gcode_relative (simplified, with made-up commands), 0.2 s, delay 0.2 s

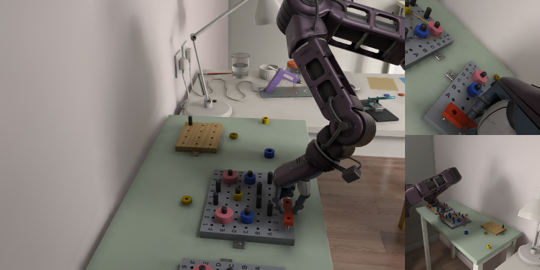R 369 44 49, 0 0 -100, 100 4 0, 5, tips 13 27 104, 13 51 105, 5 38 53, -8 35 47, -18 35 43. Base. Camera 403 672 538, 18 -87 -47, -98 -19 -3

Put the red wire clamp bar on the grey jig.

G91 G1 X-0.3 Y-0.5 Z-4.4 A0.0 B0.0 C0.0 S0.0
